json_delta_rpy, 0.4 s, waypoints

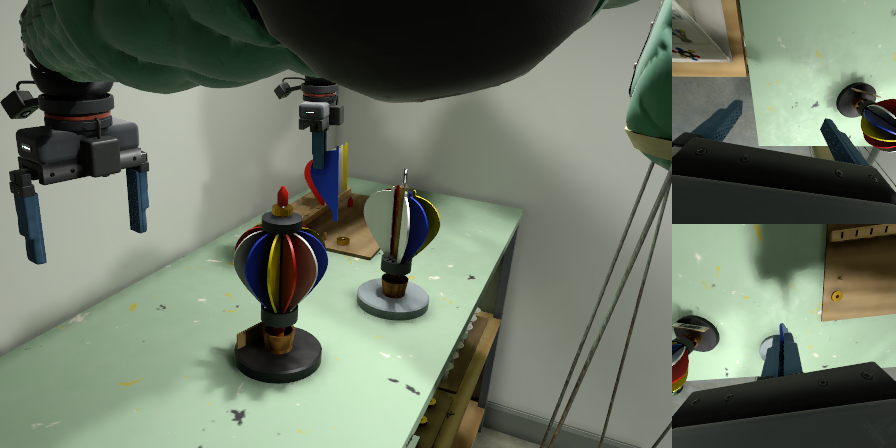R 713 50 245, -4 -2 -100, 36 -93 1, 3. L 579 622 291, -1 0 -100, 0 -100 0, 110. Base. Camera 14 948 547, 55 -76 -35, -80 -60 6

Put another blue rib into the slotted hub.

{"right": {"position": {"x": -112.2, "y": 54.1, "z": 8.3}, "rotation": {"roll": 0.9, "pitch": -1.5, "yaw": 15.3}, "grip": 0.00}, "left": {"position": {"x": -0.3, "y": 0.0, "z": 0.2}, "rotation": {"roll": 0.1, "pitch": 0.0, "yaw": 0.0}}, "base": {"forward": -0.1, "left": -0.1, "turn_left": 0.0}}
